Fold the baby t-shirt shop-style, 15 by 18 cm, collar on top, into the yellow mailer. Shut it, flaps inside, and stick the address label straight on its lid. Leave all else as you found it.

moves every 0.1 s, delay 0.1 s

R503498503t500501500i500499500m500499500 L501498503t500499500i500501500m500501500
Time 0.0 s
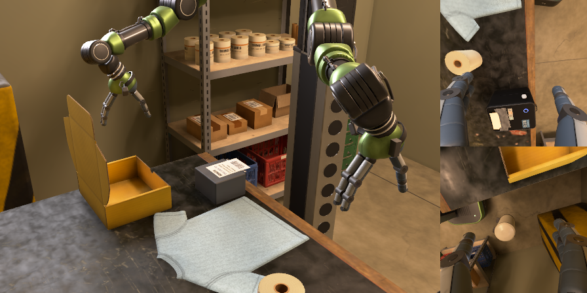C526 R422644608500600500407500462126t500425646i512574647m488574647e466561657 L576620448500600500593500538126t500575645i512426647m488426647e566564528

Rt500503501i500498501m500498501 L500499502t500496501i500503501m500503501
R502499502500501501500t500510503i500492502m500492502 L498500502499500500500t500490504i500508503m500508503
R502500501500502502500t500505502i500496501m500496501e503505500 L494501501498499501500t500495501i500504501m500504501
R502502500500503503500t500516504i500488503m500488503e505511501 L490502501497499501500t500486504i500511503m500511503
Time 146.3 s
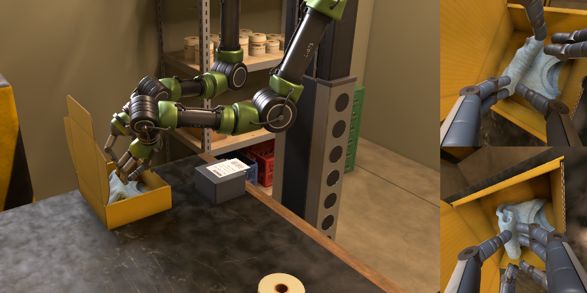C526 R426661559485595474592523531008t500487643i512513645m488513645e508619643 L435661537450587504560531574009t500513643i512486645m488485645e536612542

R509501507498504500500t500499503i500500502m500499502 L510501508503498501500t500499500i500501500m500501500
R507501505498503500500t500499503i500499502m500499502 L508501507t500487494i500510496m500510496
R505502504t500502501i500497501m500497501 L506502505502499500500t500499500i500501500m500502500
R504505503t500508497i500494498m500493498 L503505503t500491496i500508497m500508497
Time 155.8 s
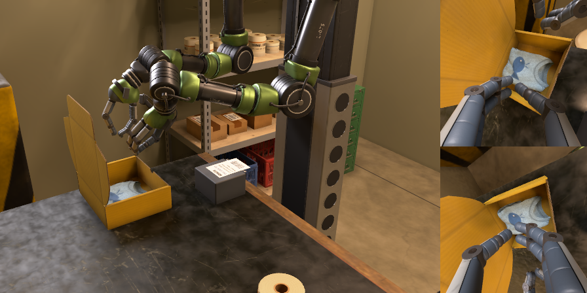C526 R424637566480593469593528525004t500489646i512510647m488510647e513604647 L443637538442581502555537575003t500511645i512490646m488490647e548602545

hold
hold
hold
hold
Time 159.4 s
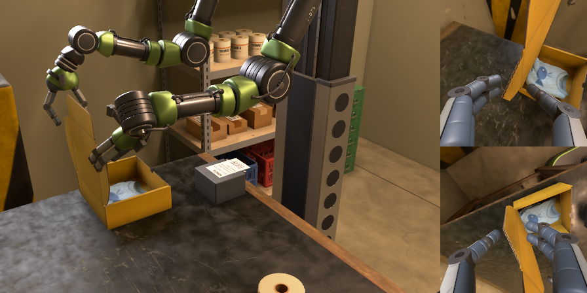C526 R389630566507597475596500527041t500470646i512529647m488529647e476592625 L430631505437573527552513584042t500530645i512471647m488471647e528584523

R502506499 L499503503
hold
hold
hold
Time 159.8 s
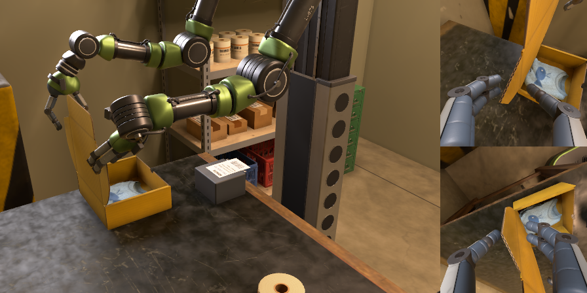C526 R389632565507597475596500527041t500470646i512529647m488529647e477592625 L429632505438573529553512584042t500530645i512471647m488471647e526583522

Rt500501500i500498500m500499500 Lt500497500i500503500m500503500
Rt500506499i500495499m500495499 Lt500493499i500506499m500506499
R501499501t500501500i500498500m500499500 Lt500498500i500502500m500502500
Rt500501500m500499500 Lt500491498i500507499m500508499
Rt500502500i500498500m500497500 Lt500499501i500502501m500502501
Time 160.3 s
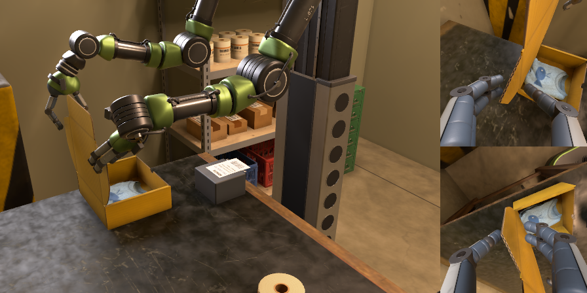C526 R389632566507597475596500527036t500473645i512526647m488526647e477592625 L429632505438573529553512584034t500526645i512475646m488475646e526583522

Rt500507499i500495499m500495499 Lt500495499i500504499m500504499
Rt500502500i500498500m500498500 Lt500503501i500499500m500499500
Lt500502501i500499500
Rt500501500i500498500m500498500 L502499501t500502501
R502500501t500506498i500495499m500496499 Lt500493498i500504499m500505499
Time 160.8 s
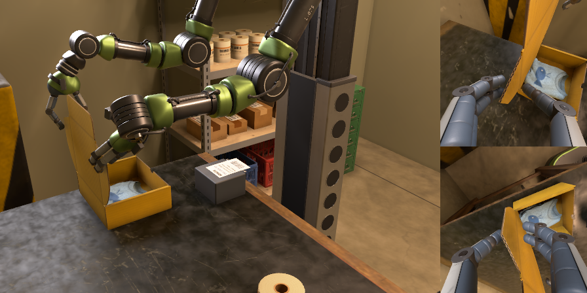C526 R389632566507597475596500527030t500476645i512523647m488524646e477592625 L429632505438573529553512584030t500524645i512477646m488477646e526583522

Rt500502500i500498500m500498500 Lt500498500i500502500m500502500
Rt500507498i500494498m500494499 Lt500491498i500506499m500506499
Rt500498501i500500501m500501500 Lt500502501i500500501m500499501
Rt500507498i500494498m500495498 Lt500494498i500505499m500505499
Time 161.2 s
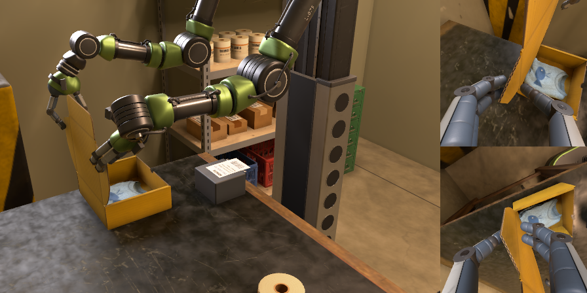C526 R389632566507597475596500527020t500481644i512519646m488519646e477592626 L429632506438573529553512584020t500518644i512481646m488481646e527583522

Rt500516494i500487496m500487496 Lt500501501i500501501m500500501
Rt500524488i500480492m500480493 L502499501t500493498i500505499m500505499
Rt500516492i500486495m500486495 Lt500503502i500499501m500499501
Rt500507498i500494499m500491498 Lt500494498i500505498m500506498
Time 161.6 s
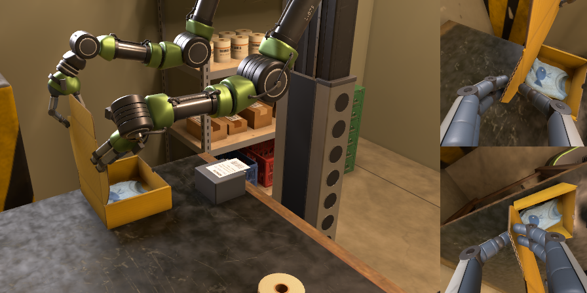C526 R389632566507597475596500527000t500493640i512507642m488511643e477592626 L429632506438573529553512584014t500515644i512484646m488483646e527583522

R502498501t500506499i500496500 Lt500485493i500512495m500513495
Rt500506499 Lt500476488i500519492m500520492
Rt500504499i500498500m500494498 Lt500484492i500513495m500514494
Rt500502500i500500501m500496499 Lt500492497i500505499m500511496
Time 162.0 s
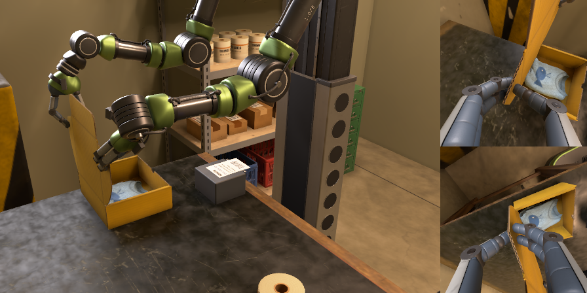C526 R389632566507597475596500527000t500492642i512506644m488511644e478592626 L429632506438573529553512584000t500506640i512493642m488489644e527583523

Rt500506498i500497499m500492498 Lt500487494i500510497m500516494
Rt500507497i500496498m500492497 L502499501t500483490i500513494m500519491
R502500501t500515492i500490495m500486494 Lt500481489i500514493m500521490
Rt500522486i500484491m500479489 Lt500479488i500516492m500522489
R502500502t500522486i500484491 L502499502t500480488
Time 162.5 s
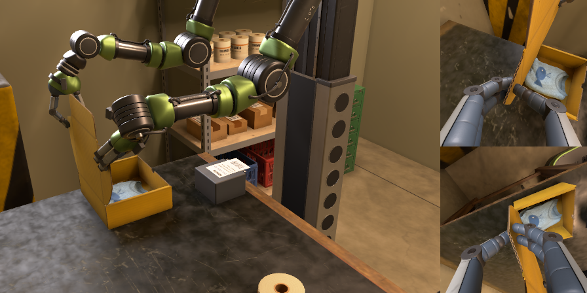C526 R389632566507597475596500527000t500493642i512506644m488511645e478593626 L429632506438573529553512584000t500506641i512494643m488490644e527584523

R502499502t500522486i500483491m500478489 L503499502
R503499502t500522487 L504499502
R504499502 L504499502
R504499502500501500500 L504499502
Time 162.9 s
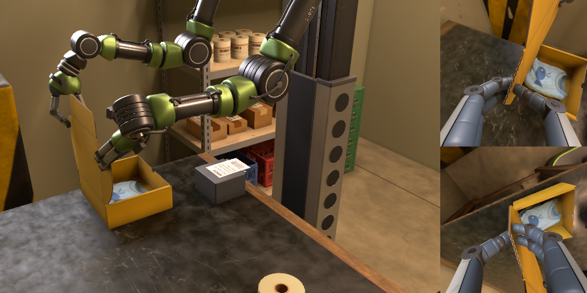C526 R390632566507597475596500527000t500494641i512506643m488510644e478593626 L430632506438573529553512584000t500506641i512494643m488490644e527584523

R503499502500503500500 L503499502500498499500
R503499502500506500500 L503499503501495499500
R504499502500509499500 L503499504501492499500
R506499502500512499500 L504499505502489499500
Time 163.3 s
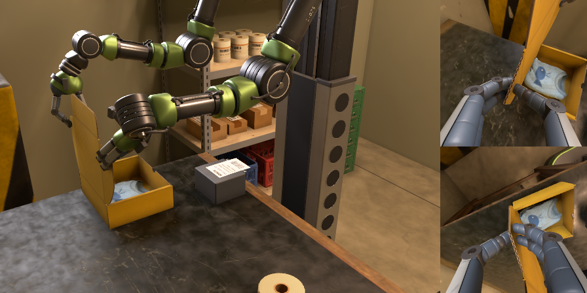C526 R390632567507597475597500525000t500494641i512506643m488510644e479593626 L430632507438573528552512585000t500506641i512494643m488490645e529585524

R508499502500515499500 L505499507502487499500
R509499501500517499500 L505499508502485500500
R509499500499518499500 L505499509502484500500
R509499499499518499500 L504500509503484500500
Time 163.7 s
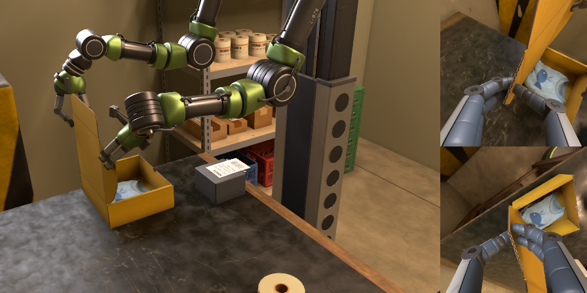C526 R392632568504597474600498510000t500493641i512505643m488510644e481594627 L432632508436574520539510591000t500506641i512494643m488490645e534588528

R510500499499518498500 L504500510503484500500
R510499498499518498500 L503500510503484500500t500481489i500517491m500523488
R510499497499519498500 L502500510503484500500
R509499497499518499500 L501500510503485500500
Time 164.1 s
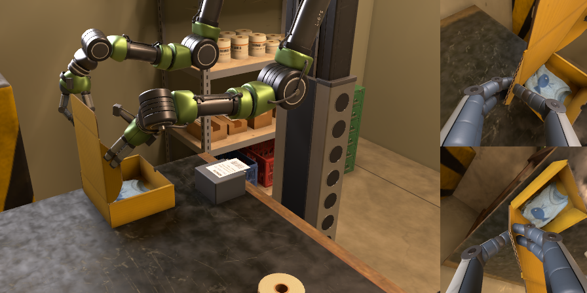C526 R395632568500596473599496489000t500493642i512505643m488509644e484594627 L433632510433574509522507597000t500506641i512494643m488490645e540592533

R508500497499516499500 L501500510503486501500
R507500497499513499500 L500500509502488501500
R506500497499509499500 L500500507501491501500
R504500498499505499500
